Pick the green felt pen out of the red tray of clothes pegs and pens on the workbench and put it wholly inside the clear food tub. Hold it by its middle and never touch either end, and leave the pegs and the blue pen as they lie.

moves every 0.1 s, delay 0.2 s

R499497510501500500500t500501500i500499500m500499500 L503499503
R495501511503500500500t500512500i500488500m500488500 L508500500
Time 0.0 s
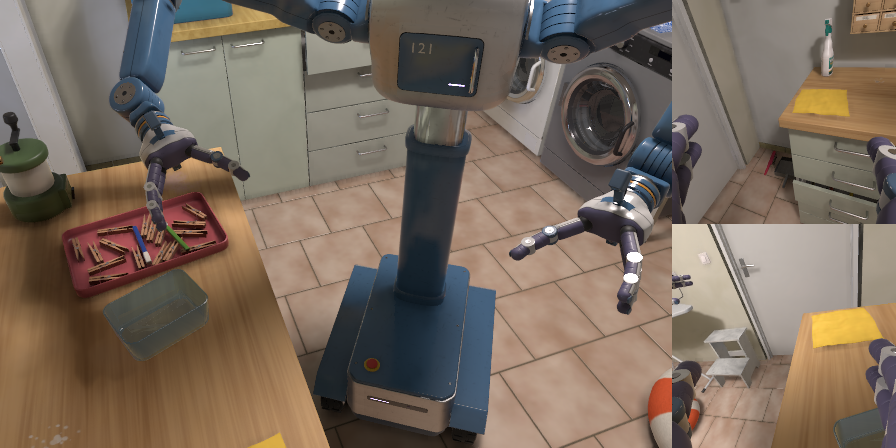C539 R449628418557528423418519446126t500425646i512574647m488574647e428569537 L577627374429526435437516576126t500575645i512426647m488426647e654549456

R498503511504500502500
R498508514506500506500t500510499i500490499m500490499
R497515518508499510500t500507499i500490499m500490499
R495519522510499513500t500506500i500489500m500489500
R494520524512499514500t500506500i500488500m500488500
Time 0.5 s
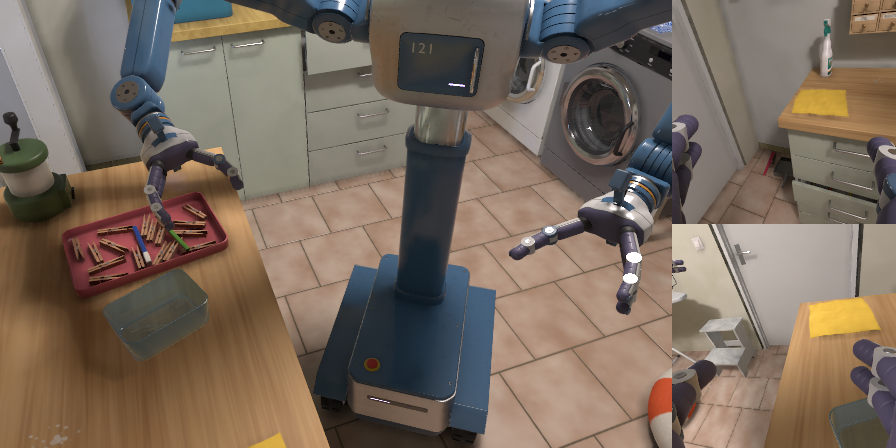C539 R448633420555539426417516447102t500439645i512558647m488558647e428569538 L579628373429526434436516575126t500575645i512426647m488426647e655550457

R493519527512498515500t500506500i500488500m500488500
R492519529512498516500t500507500i500488500m500488500
R491519530512498516500t500508500i500488500m500488500
R490518532512498516500t500509500i500488500m500488500
R489517533512498516500t500509500i500488500m500488500
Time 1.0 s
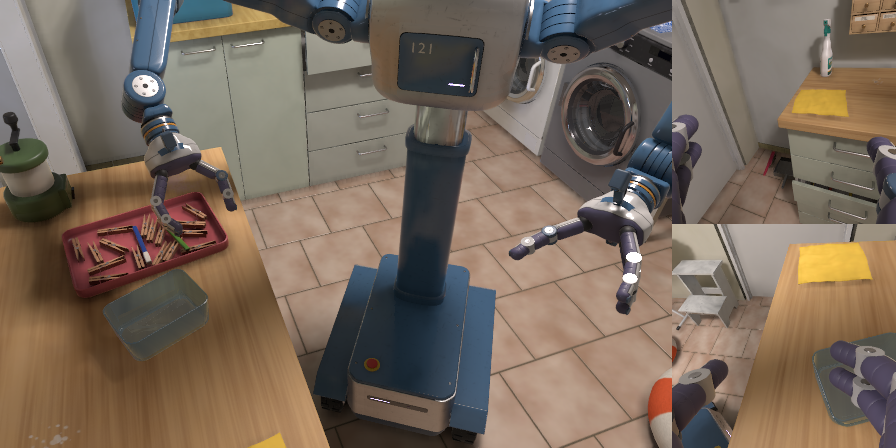C539 R444646427542566437415505448074t500449646i512540647m488540647e428570540 L579628374429526434436516575126t500575645i512426647m488426647e655550457

R488516534512498516500t500509500i500494500m500494500
R487515535512498515500t500509500i500495500m500495500
R487514535512497515500t500512500i500496500m500496500
R486513536512497515500t500512500
R486512536512498514500t500506499i500494499m500494499
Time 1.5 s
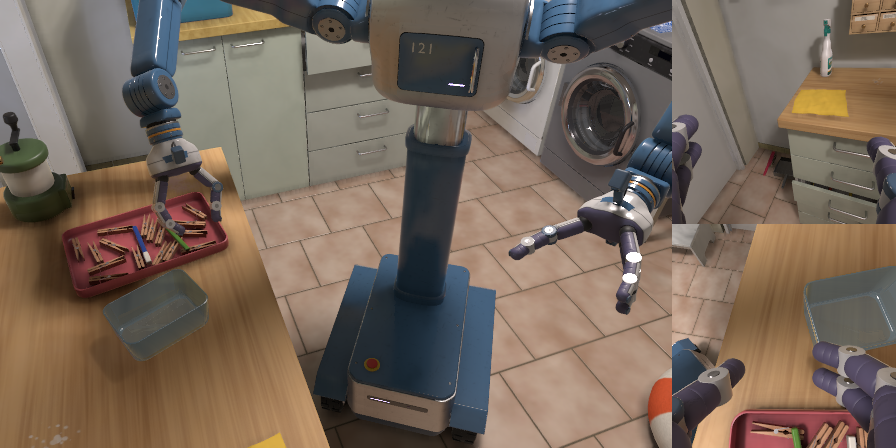C539 R436657438524586455416495446048t500464646i512529647m488529647e427572543 L578628374429526434436516575126t500575645i512426647m488426647e655550457

R487511536512498513500t500504500i500499500m500499500
R485510536512498513500t500507498i500495499m500495499
R485508536513498513500t500501500i500502500m500502500
R485507536513498512500
R486505534512498510500t500498501
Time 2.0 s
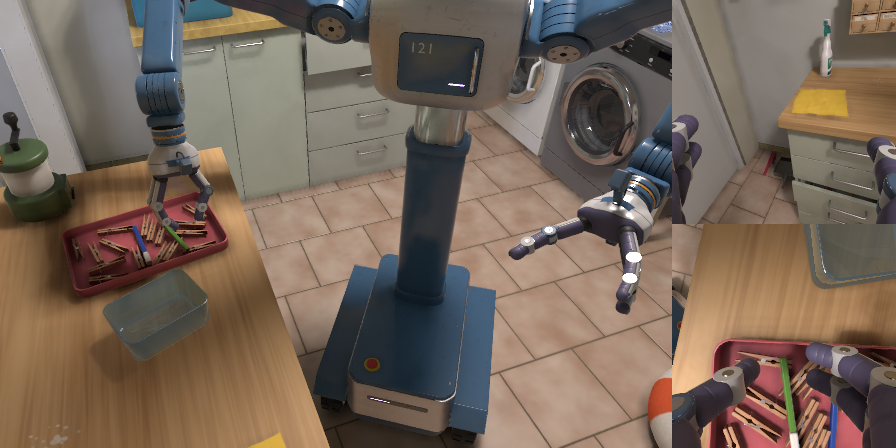C539 R427664451502597475420486442033t500474645i512524646m488524646e427574544 L578628374429526434436516575126t500575645i512426647m488426647e655550457

R488503531510499509500
R491501527507499507500
R494499521505500504500
R496498517
R499497514502500500500
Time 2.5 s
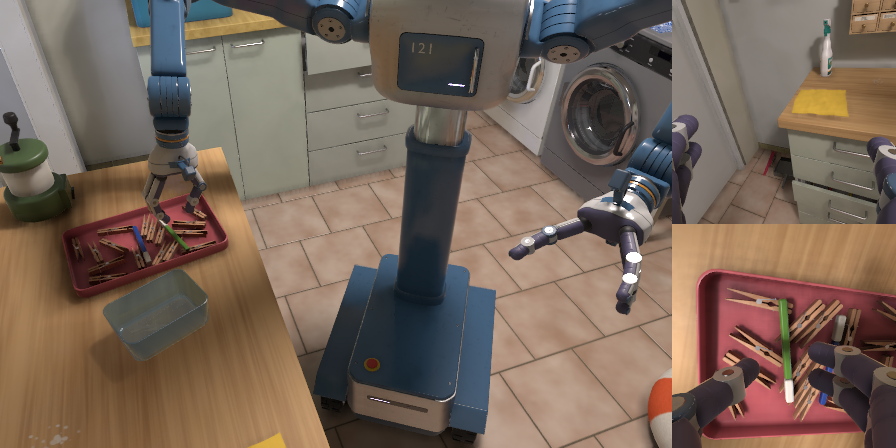C539 R421667460487599490424483438037t500472645i512527646m488527646e426575544 L578628374429526434436516575126t500575645i512426647m488426647e655550457

hold
hold
R499498512
hold
R499499512t500507500i500494500m500494500
R497506511502500496500t500512500i500489500m500489500
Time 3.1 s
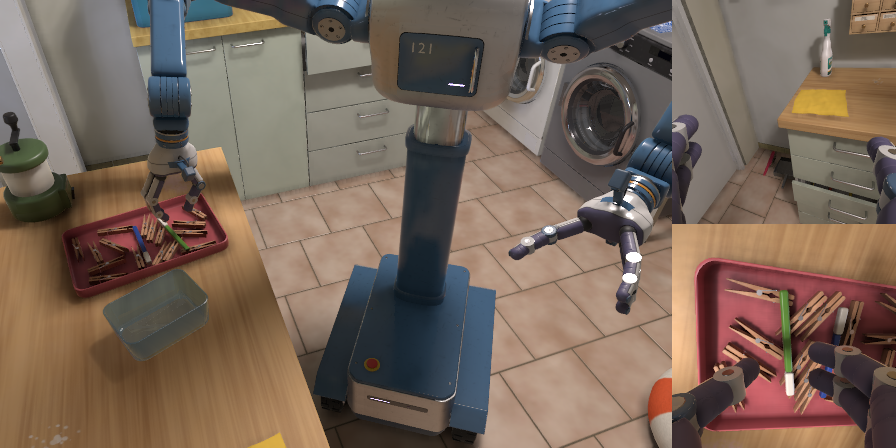C539 R421667461486599491424484437037t500472645i512527646m488527646e427574544 L578628374429526434436516575126t500575645i512426647m488426647e655550457

R494514509504499493500i500489500m500489500
R491520507505499491500t500503499i500498500m500498500
R490522505506499491500t500506498i500496499m500496499
R493518505504499494500t500502500i500499500m500499500
R499512506t500504499i500497499m500497499
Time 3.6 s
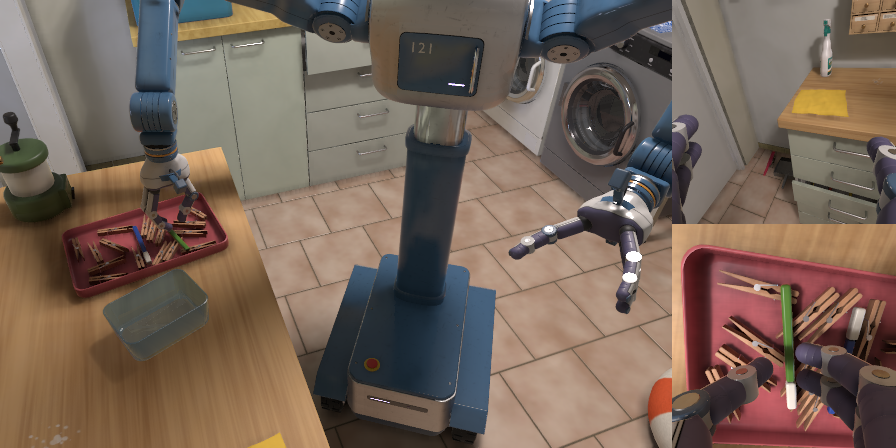C539 R418677461499600498423498436017t500483645i512518646m488518646e429566529 L578628374429526434436516575126t500575645i512426647m488426647e655550457

R501506508t500504499i500496499m500496499
R501501509t500500501i500500501m500500501
Rt500502500i500499500m500499500 L504498503
R501498508t500499501i500501501m500501501
Rt500496502i500500501m500500501
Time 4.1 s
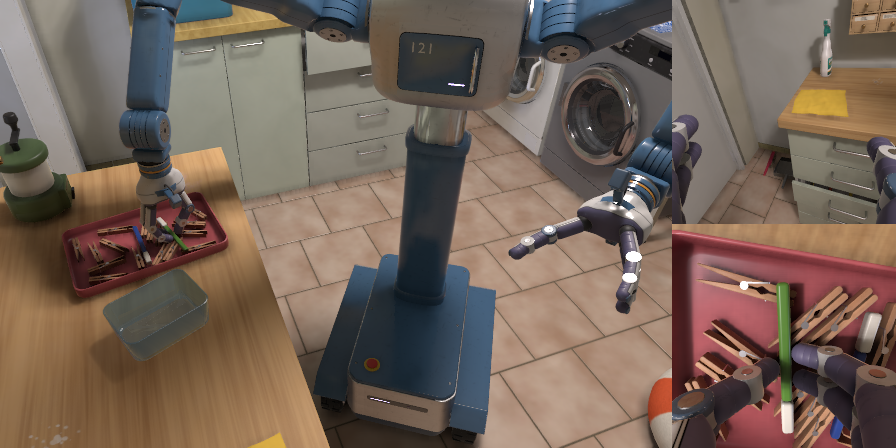C539 R417681460500600499424500435010t500488644i512515646m488515646e430566523 L579627374429526434436516575126t500575645i512426647m488426647e655550457

Rt500502502i500497501m500496501
Rt500503501i500496500m500495500
Rt500504500i500495500m500494499
Rt500501499i500498499m500498499
Rt500504498i500496498m500496498
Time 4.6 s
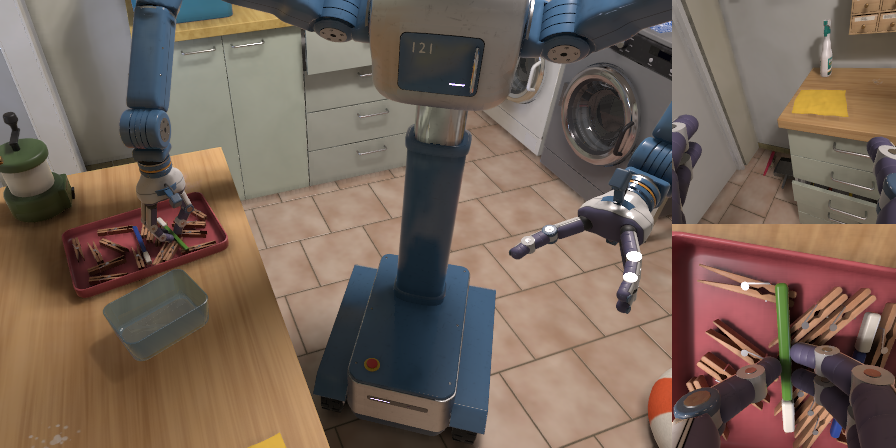C539 R417681460500600499424500435006t500489646i512513647m488513647e430566523 L579627374429526434436516575126t500575645i512426647m488426647e655550457

Rt500506497i500495498m500494498
Rm500495498
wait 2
R501496508
R501492508
R501481507500501500500
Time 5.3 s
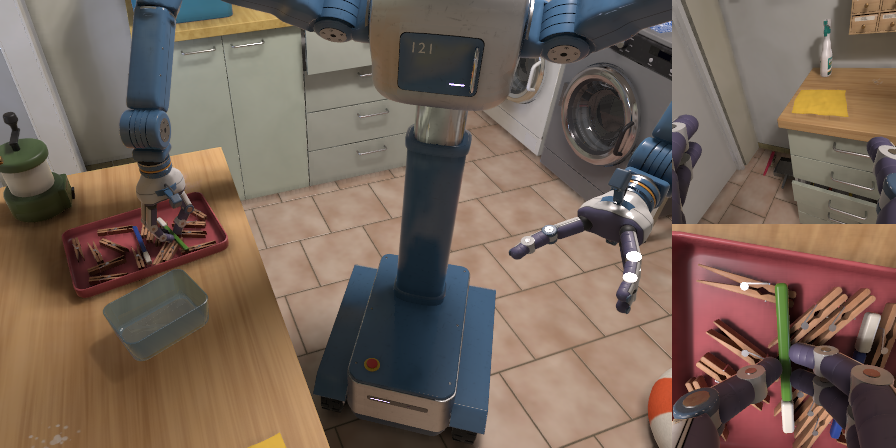C539 R417681460500600499424500435005t500490645i512512647m488512647e430566524 L578628374429526434436516575126t500575645i512426647m488426647e655550457

R501471506498502501500
R503467503495506504500
R504469500492510506500
R504474498490512507500
R504479496490513506500
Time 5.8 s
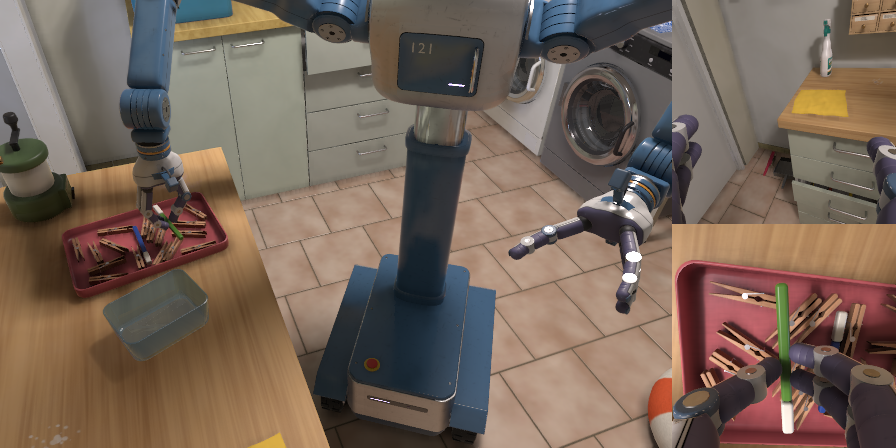C539 R418668457494599491419490442005t500490645i512512647m488512647e429566535 L578627374429526434436516575126t500575645i512426647m488426647e655550457

R504482492489514505500
R504485488489514504500
R505487482491515502500
R507488476492516500500
R508490469493516498500
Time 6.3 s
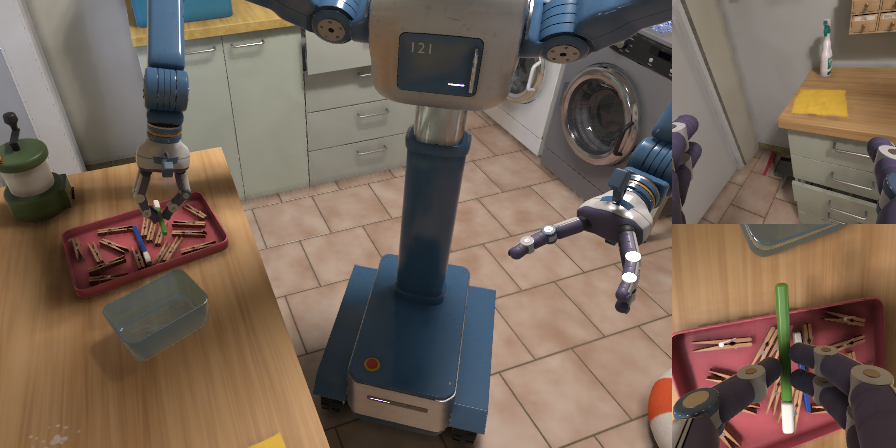C539 R419659446480595475409472470005t500490645i512512647m488512647e432560534 L578627374429526434436517575126t500575645i512426647m488426647e655550457

R507493466495516496500
R507496463496516494500
R507498462497516493500
R506501461498516493500
R506503463498515493500
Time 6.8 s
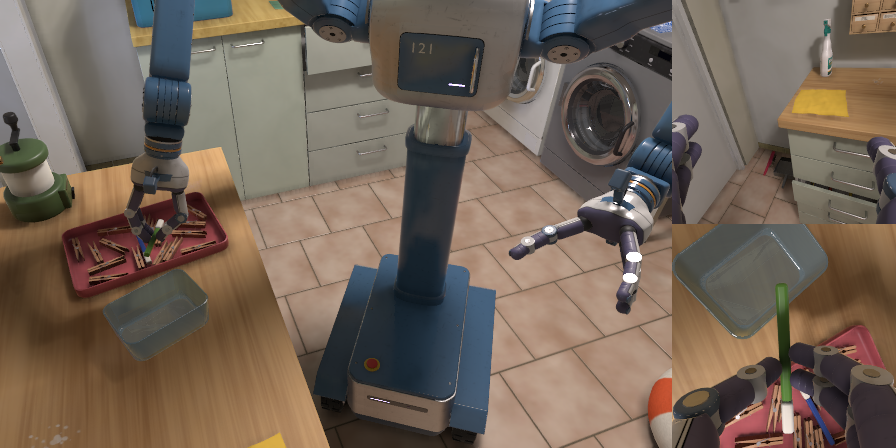C539 R422656424479594474402478501005t500490645i512512647m488512647e450546504 L578628374429526434436516575126t500575645i512426647m488426647e655550457

R506505466499513493500
R506505471499509494500
R505504480499505496500
R502503490
R500501498
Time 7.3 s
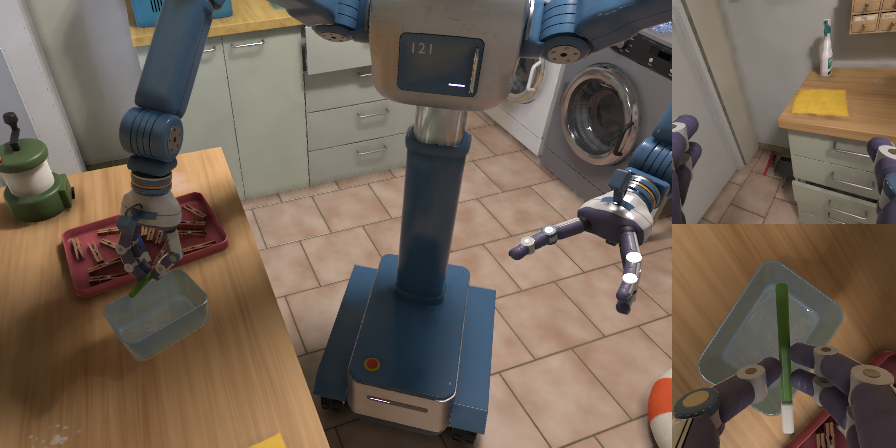C539 R426659406484596478403489521005t500490645i512512647m488512647e461553485 L578628373429526434436516575126t500575645i512426647m488426647e655550457

hold
hold
R499498504
hold
R499498504
R499497505
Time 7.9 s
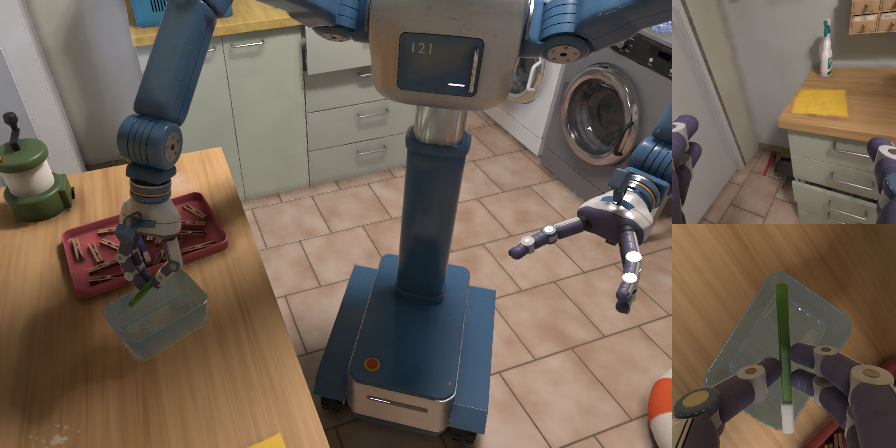C539 R426659404485596477403490521005t500490645i512512647m488512647e461554484 L578628374429526434436516575126t500575645i512426647m488426647e655550457

hold
hold
hold
R500506503503501499500
R500513502506501498500
R499519500509500496500
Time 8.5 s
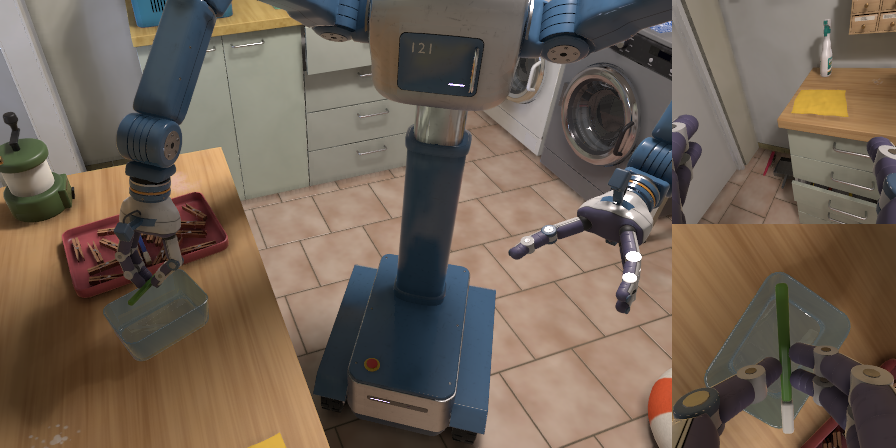C539 R426659404485596477403490521005t500490645i512512647m488512647e462555483 L578627374429526434436516575126t500575645i512426647m488426647e655550457

R499523499511500494500
R503528503513500493500
R507531509513500493500
R506528510507500496500
R506526513503500498500
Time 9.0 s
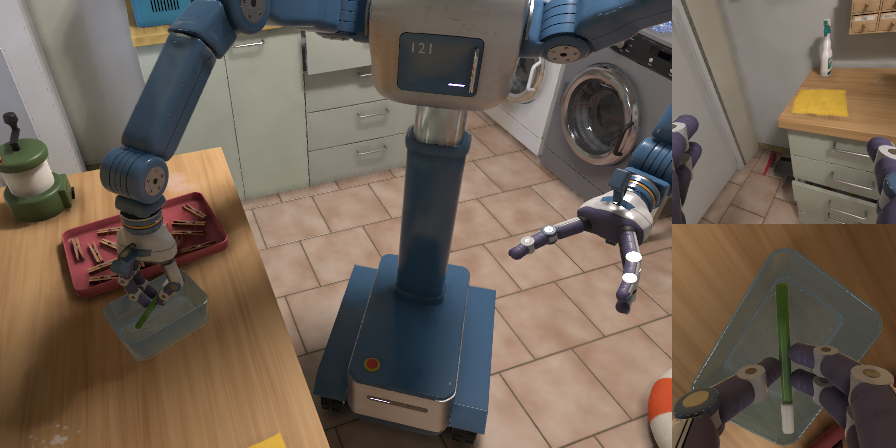C539 R426672403495600497402496520005t500490645i512512647m488512647e463576472 L578628374429526434436516575126t500575645i512426647m488426647e655550457

R506523515502500499500
R506519515
R507514515
R507511515t500504499m500497499
R508509517504500498500t500501500i500499500m500499500
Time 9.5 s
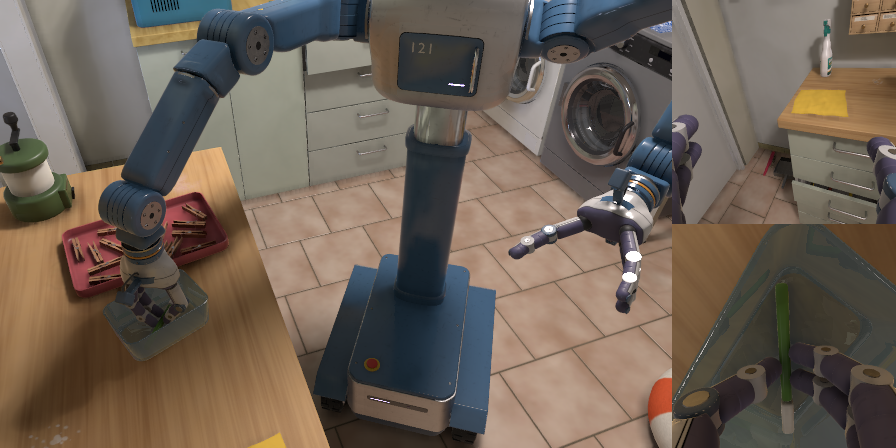C539 R426682403497600499402497519005t500490645i512512647m488512647e463583470 L578627374429526434436516575126t500575645i512426647m488426647e655550457

Rt500499500i500501500m500501500
Rt500497500i500504500m500503500
hold
Ri500502500m500502500
Rt500498500
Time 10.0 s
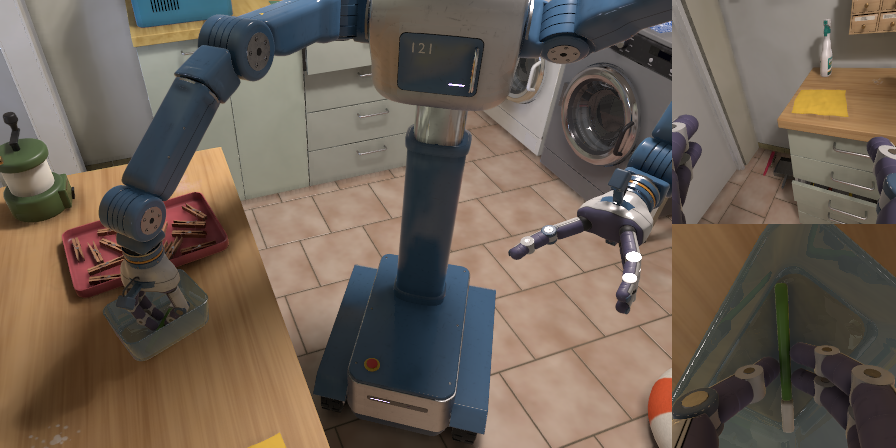C539 R426683402497600500402497519009t500487645i512514647m488514647e463585470 L578627374429526434436516575126t500575645i512426647m488426647e655550457

Rt500498500
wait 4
R509508518
hold
hold
R509504518503500499500
R509500517
R507490516
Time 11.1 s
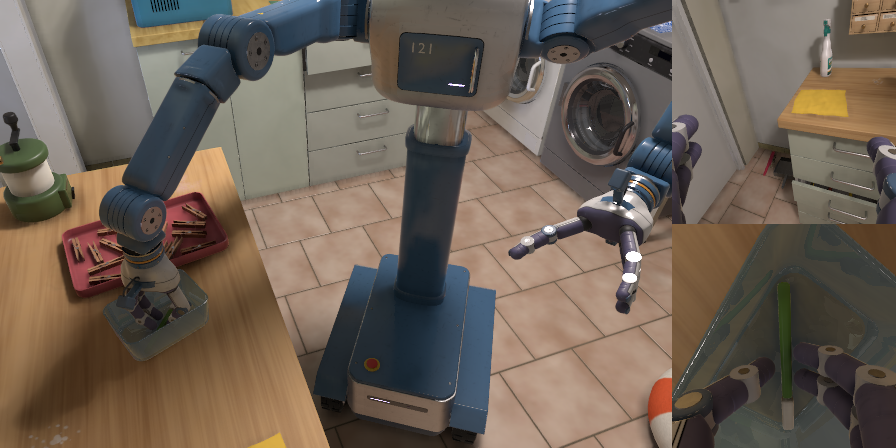C539 R426682402497600500402497519014t500484645i512515647m488515647e463584470 L578628374429526434436516575126t500575645i512426647m488426647e655550457

R507481516502500499500
R507470515500501500500
R505462513498501501500t500494500i500505500m500506500
R504462512493500504500t500482500i500517500m500517500
R506471515490500507500t500473500i500528500m500524500
